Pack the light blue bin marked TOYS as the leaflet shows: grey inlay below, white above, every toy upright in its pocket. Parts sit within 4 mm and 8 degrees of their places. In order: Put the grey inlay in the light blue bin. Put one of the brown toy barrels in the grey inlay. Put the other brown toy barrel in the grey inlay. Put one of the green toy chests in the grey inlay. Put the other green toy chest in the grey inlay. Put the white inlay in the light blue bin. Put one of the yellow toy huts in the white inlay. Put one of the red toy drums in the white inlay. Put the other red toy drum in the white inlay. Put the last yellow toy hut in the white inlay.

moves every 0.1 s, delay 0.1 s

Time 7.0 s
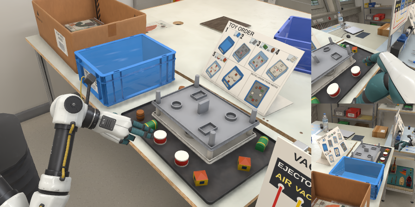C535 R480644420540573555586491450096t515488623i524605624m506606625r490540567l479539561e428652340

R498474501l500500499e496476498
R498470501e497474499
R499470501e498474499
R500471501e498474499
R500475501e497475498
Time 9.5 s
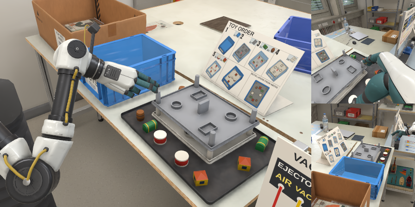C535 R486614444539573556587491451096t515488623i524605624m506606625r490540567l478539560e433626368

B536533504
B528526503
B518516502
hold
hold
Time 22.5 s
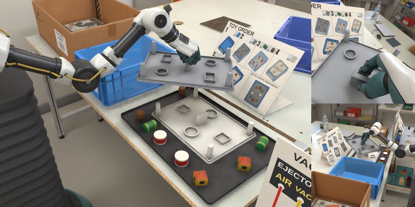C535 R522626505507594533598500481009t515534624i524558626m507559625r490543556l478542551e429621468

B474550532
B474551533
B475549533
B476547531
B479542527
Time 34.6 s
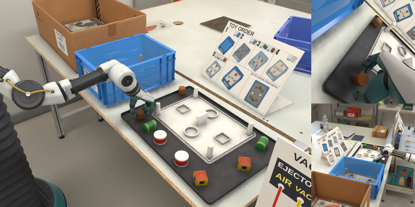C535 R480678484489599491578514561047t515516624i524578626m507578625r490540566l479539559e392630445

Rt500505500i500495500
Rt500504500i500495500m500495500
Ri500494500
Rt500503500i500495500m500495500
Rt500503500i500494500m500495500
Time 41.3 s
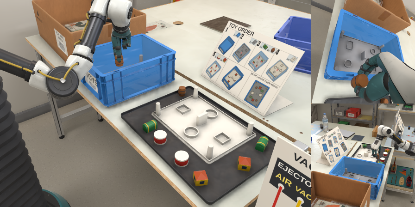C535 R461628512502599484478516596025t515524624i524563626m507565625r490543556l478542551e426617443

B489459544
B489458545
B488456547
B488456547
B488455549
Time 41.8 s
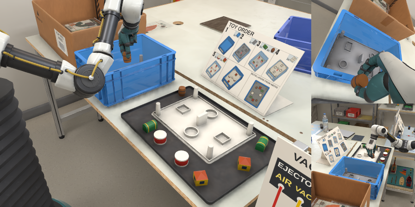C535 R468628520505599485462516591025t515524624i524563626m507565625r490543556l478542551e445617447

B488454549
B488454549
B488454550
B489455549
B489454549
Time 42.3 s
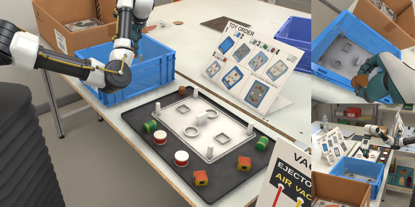C535 R473628531507599486446516582025t515524624i524563626m507565625r490543556l478542551e465617455

B489456547
B488457546
B489458545
R498498499 B489460543
B490462541
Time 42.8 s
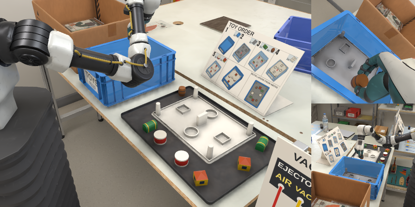C535 R477628542510599487432516572025t515524624i524563626m507565625r490543556l478542551e482617466

B490464539
B491465537
B491468534
B492471532
B493474529
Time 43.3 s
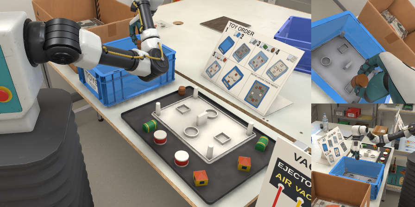C535 R478628551511599489423516562025t515524624i524563626m507565625r490543556l478542551e493617476

B494477525
B494480521
B495483518
B496486515
B497489512
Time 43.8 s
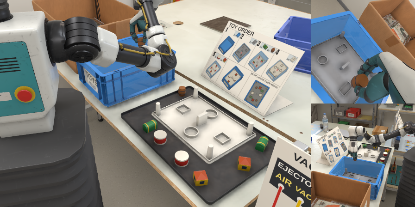C535 R479628556512599489419516556025t515524624i524563626m507565625r490543556l478542551e499617481

B498493508
B499496504
hold
hold
hold
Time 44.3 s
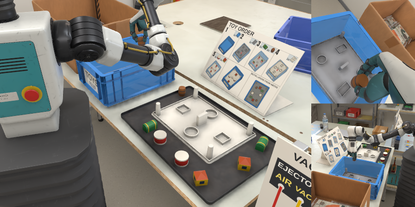C535 R478628557512599490418516555025t515524624i524563626m507565625r490543556l478542551e501617484

R497501497501498500500
R494504496501495500500
R489508493502491500500
R484512491503488500500
R480518488504485500500
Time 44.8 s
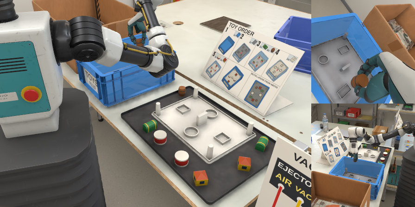C535 R476631556513599493414515548025t515524624i524563626m507565625r490543556l478542551e501618483

R476521485504482500500
R474524482503480501500
R474525481502480502500
R474527479501480503500
R474528477500480504500
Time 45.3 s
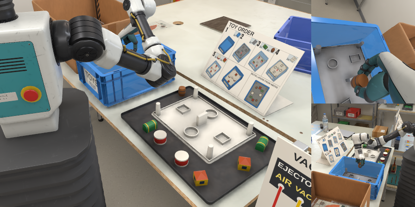C535 R463644548512599502402511517025t515524624i524563626m507565625r490543556l478542551e498627477

R474529475497480504500
R475530475495481504500
R477533475494482505500
R480535478495485505500
R486535484496489503500
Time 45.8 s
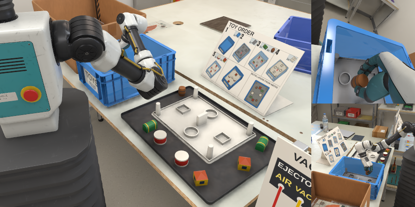C535 R452658538505600499401505488025t515524624i524563626m507565625r490543556l478542551e492635473

R492531490498494502500
R496524495
R499517498
R499509499
hold
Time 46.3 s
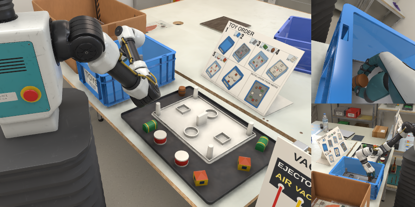C535 R449671534502600497402501481025t515524624i524563626m507565625r490543556l478542551e485642469

hold
hold
R500499500502500501500
R500500500505500501500
R500501500504500501500
R500503499502500501500
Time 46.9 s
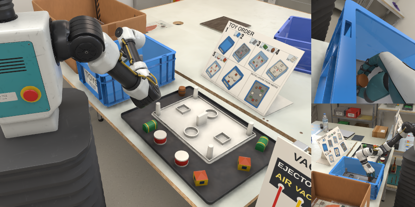C535 R449672535501600501402501481025t515524624i524563626m507565625r490543556l478542551e487642467

R499505499
R499507499
R499509500
R499509499
R499505499
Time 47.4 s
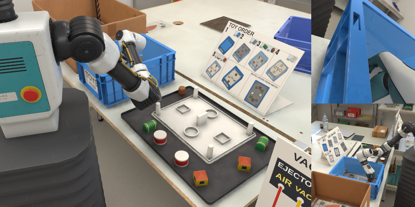C535 R450676535500600501402501481025t515524624i524563626m507565625r490543556l478542551e486643466

R499501499
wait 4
R499500500
hold
hold
hold
Rt501506499i500495499m500498499
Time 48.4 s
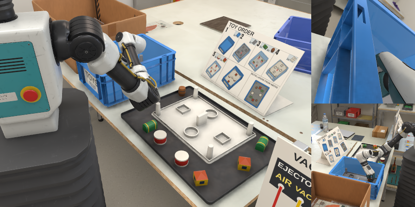C535 R449677535500600501402501481026t515523624i524564626m507565625r490543556l478542551e485643466

Rt501500500i500499500m500499500
Rt500498500i500502500m500502500
Rt500496500i499504500m500504500
Rt500491500i500514500m500513500r500499502l500499501
Rt500491500i500514500r500497503l501497503
Rt500497500i500509500m500508500r500498506l501498506
Rm500502500r500499504l501499504
Ri500499500r500500503l500500503
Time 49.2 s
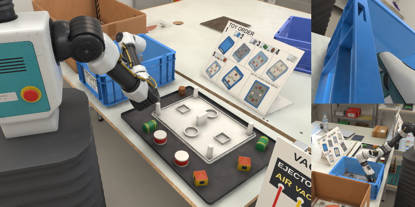C535 R450677535500600501402501481048t515515624i524578626m507577625r490540560l479540555e485644466

Rr500500502l500500502
R499495499r500500502
R499488499r500500502l500500502
R500478500r500500502
R500469500r500500502
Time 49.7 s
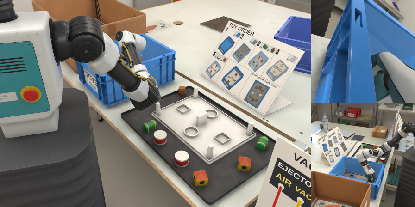C535 R449675535500600501402501481046t515516624i524577626m507577625r490540564l478540558e486643466

R504459501500499499500r500500502l501500501
R511450502500497499500
R519446504501496499500
R526447505501495499500
R532450505502494500500
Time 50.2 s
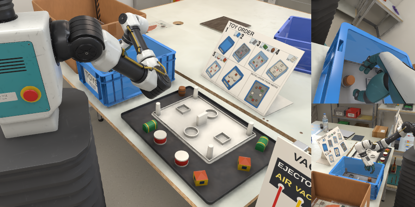C535 R455653536502600503403502477046t515516624i524577626m507577625r490540566l479540559e495634472

R538455504502493501500
R545462503502493502500t500498500i500502500m500502500
R551472501501494502500
R556482499501494503500
R558490498500495503500
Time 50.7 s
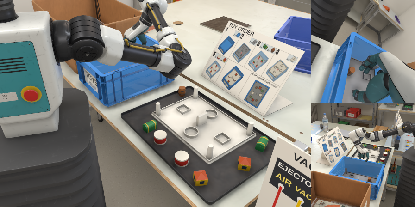C535 R479635538499600506406501465049t515515624i524579626m507579625r490540566l479540559e514609472

R558497497500496504500
R558504496501496504500
R556513496501497503500
R552522496502499502500
R546532495503500501500
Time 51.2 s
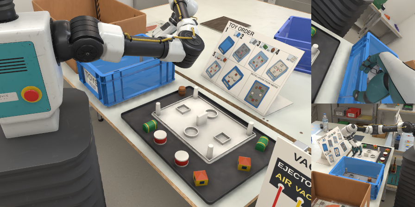C535 R504638536492599507408495460049t515515624i524579626m507579625r490540566l479540559e520600468

R542539493504502500500
R536542491504503499500
R530542490504503498500
R522539490504503498500
R515534490504502498500
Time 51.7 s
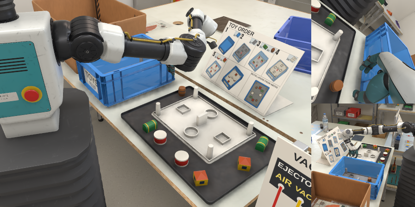C535 R523657532492599513407497463049t515515624i524579626m507579625r490540566l479540559e521601465

R508527493
R503520496
R499512499500500499500
R498504499
hold
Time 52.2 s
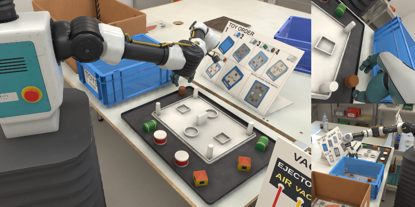C535 R527669531494599516407500465049t515515624i524579626m507579625r490540566l479540559e520606464

hold
hold
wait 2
R497497498
hold
hold
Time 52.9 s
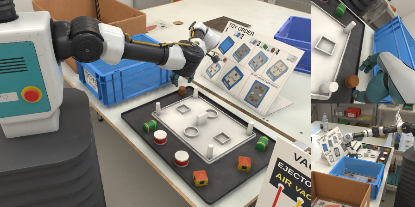C535 R526669530494599516407500464049t515515624i524579626m507579625r490540566l479540559e521605463

hold
R499505499
R499512498
R498518498
R498519498500501500500
R498517499
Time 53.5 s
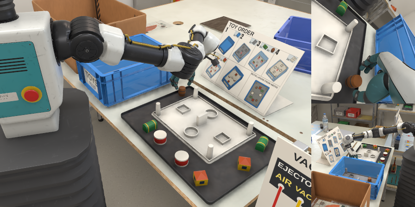C535 R526674530494599516406500465049t515515624i524579626m507579625r490540566l479540559e518610465

R498513499
hold
R498501499
hold
Rt500505500i500494500m500495500
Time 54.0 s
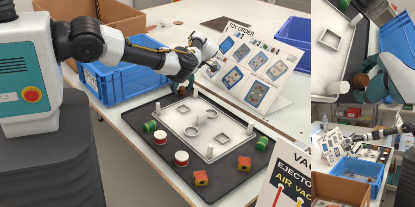C535 R526679530494599516406500465049t515515624i524579626m507579625r490540566l479540559e516613466

hold
Rt500505500i500494500m500495500
Rt500504500i500494500m500495500
Rt500504500i500494500m500495500
Rt500504500i500493500m500495500
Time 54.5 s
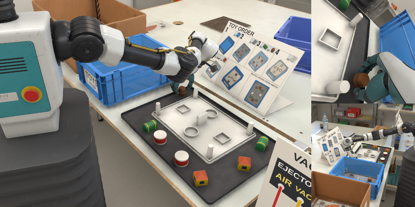C535 R526679530494599516406500465036t515520624i524571626m507572626r490540566l479540559e516613466

Rt500504500i500493500m500494500
Rt500504500i500493500m500494500
Rt500499500i500498500m500494500
Rm500494500
Rt500507499i499495499m499498499
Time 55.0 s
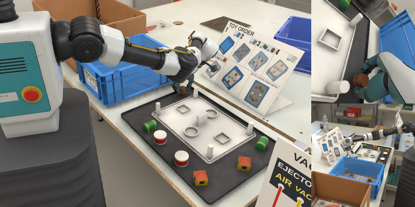C535 R526679530494599516406500465028t515522625i524564626m507565626r490540566l479540559e516613466

Rt501514497i499492498m499498498r500500497l500500498
Ri499493498
Rt501512498r500500497l501500497
R498496498m500496499r500500497
R498492498r500500497l501501498
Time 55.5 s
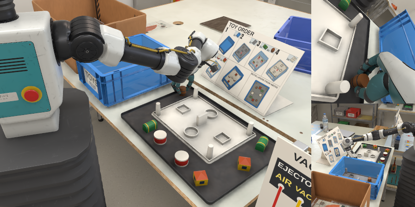C535 R526679530494599516406500465026t515523624i524564626m506565625r490540563l479540557e516613466

R499485499l500500498
R499478499i499492498r500500497l500500498
R499470500t502512498l500500498
R497464503m500496498r500501497l500501498
R496463506500501500500t502512497l500501498
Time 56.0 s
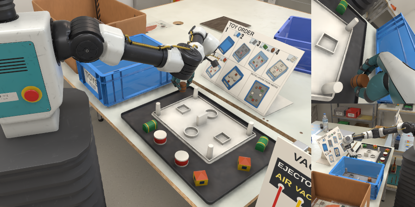C535 R526670531494599516406500465026t515523625i524563626m506565625r490540559l479540553e520606464

R495467507500502500500t501513497r500501498l500501498
R496474507499502500500
R496480505
R497487503500501500500r500501499
R497493501
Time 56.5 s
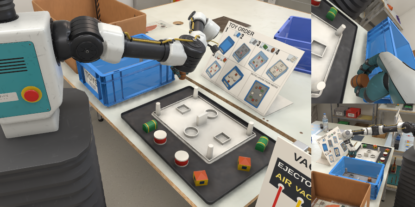C535 R525657534494599515406500467026t514524624i525563626m506565625r490541557l478541551e521601465

hold
Rt502512497r499502499
R499498498
R499497499
R498492501500501500500
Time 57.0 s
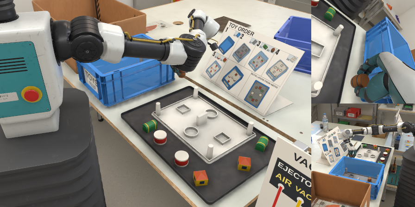C535 R525657535495599516405500468026t515523624i525563626m506565625r490543556l478541551e521601465

R496485505500502500500
R494475509500503500500
R492467513501505500500
R488458516501507500500t502512498i498491497
R483452520500509500500
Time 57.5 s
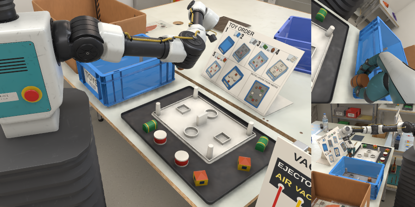C535 R523645540496599516403500474026t515523624i524563626m506565625r490543556l478541551e521599468

R475454525500512499500
R466463529500515498500t502513497
R458478533499517497500t503514497
R453493535499517497500t503515497m500496499
R451506536498518497500i498491497
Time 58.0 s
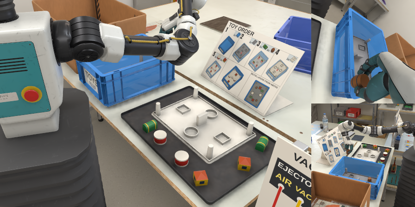C535 R510630553502599515400503495026t515523624i524563626m506564625r490543556l478541551e516601475

R453515535498518497500t502515497
R454521533499518498500i498490497
R456525530499518499500
R457530528500518500500
R459533527501518500500
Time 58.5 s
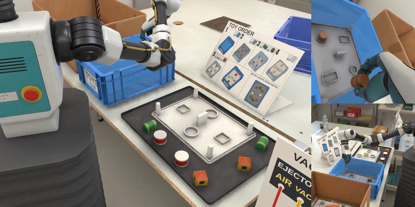C535 R486641572509599510404506528026t516524624i524564626m506565625r490543556l478541551e494617489

R462537525502518501500
R465540523502517502500
R471543519503514503500
R476542516503512503500
R484539510503509502500
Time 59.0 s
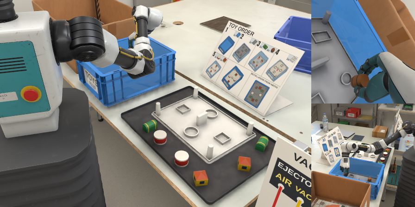C535 R471660584507599510415501552026t516524624i524564626m506565625r490543556l478541551e478627492

R491534505502505501500t501514497
R497526501502502501500
R499518499
R500509498
hold
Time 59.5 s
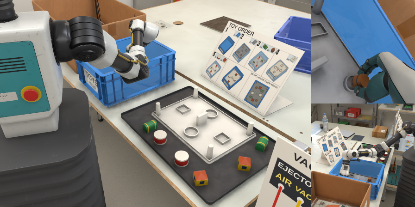C535 R468673586506599512417498556026t515524624i524564626m506565625r490543556l478541551e475631490

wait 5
R500498499
hold
hold
hold
R499499498500500499500
R498500498501500498500
R497501498
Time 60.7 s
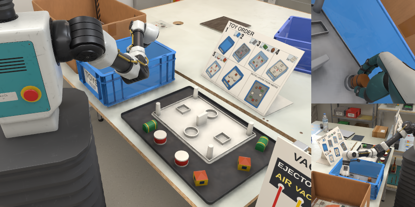C535 R469673586507599512417499556026t515524624i524564626m506565625r490543556l478541551e475631490

R498502499
R499504499
R499506499
R499508499
R500508498t500514497
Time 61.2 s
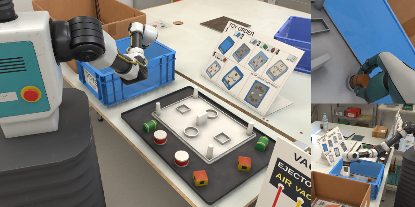C535 R468676586508599513417499556026t515524624i524564626m506565625r490543556l478541551e474632490

R500504498
hold
R499499499
R499499499
hold
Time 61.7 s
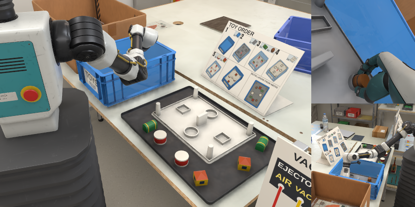C535 R468678586508599513417499556025t514524624i524563626m506565625r490543556l478541551e474632490

Rt501507499i499495499m500498500
Rt501500500i500501500m500499500
Rt500498500i500502500m500502500
Rt500496500i500504500m500504500
Rt500491500i500514500m500512500r500499502l500499502
Rt501491500r501496503l500499504
Rt501497500i500509500r500499505l500499503
Rt501501500i500502500r500499503l501499505
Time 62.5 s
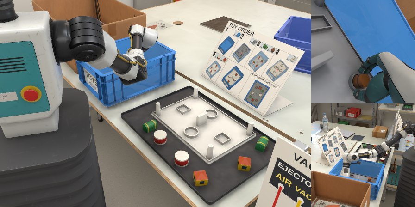C535 R468678586508599513417499556048t514514625i524577626m506576626r490541558l478540554e474632490

Ri500499500r500501505l501499504
Rr500499505l501499504
R500495499t500501500m500499500r500499505
R500489498r500500502
R500479498r500500501l500500501
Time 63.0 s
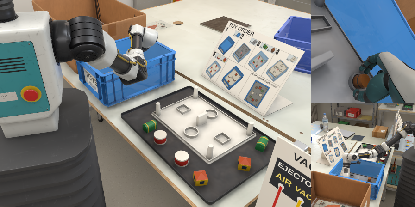C535 R468678586508599513417499556046t515516625i524577626m506577626r490540565l479539559e474632490

R500470498
R502461498499500501500
R506453496497500502500
R508447494495501503500
R507445492493502503500
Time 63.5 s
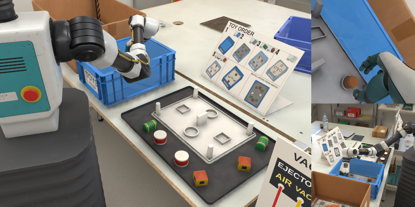C535 R469663585507599512417499556045t515516625i524577626m506577626r490540566l478539560e477629491

R501446493493504503500
R493450497493507503500
R487458501494509504500t500489500i500511500m500511500
R484467503495509505500
R485478502496507504500i500509499
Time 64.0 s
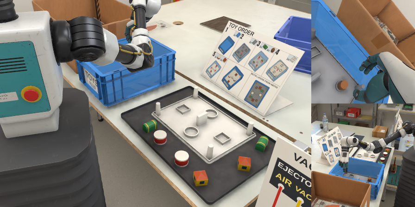C535 R468638584500600500423500564055t515512625i524582626m506581626r490540566l478539560e478620498

R489486501498505503500
R493491500499504502500
hold
hold
hold
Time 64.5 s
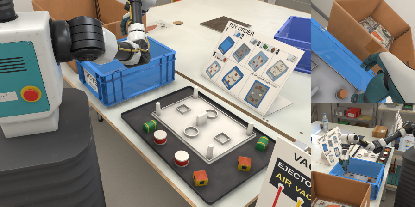C535 R464634585496600497428499570067t515506625i524588625m506587626r490540566l478539560e476619499

hold
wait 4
B500499498
B500499492
B499498484
R499498498 B499497474
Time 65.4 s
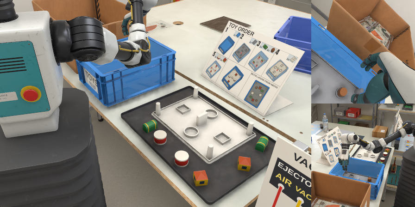C535 R468634583496600497430499571067t515506625i524588625m506587626r490540566l478539560e478619498

B498495465
B498494457
B497493450
B497493442
B497492437
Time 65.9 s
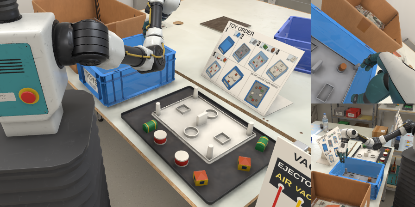C535 R498634570496600498443499582067t515506625i524588625m506587626r490540566l478539560e494619484

B497491430
B496490426
B496490422
B496490420
B496489417
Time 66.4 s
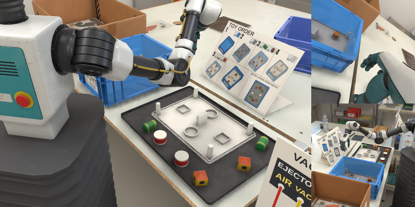C535 R537634542495600499465499594067t515506625i524588625m506587626r490540566l478539560e510619462

B496489416
B496490417
B495490417
B496489420
R498498499 B496490425
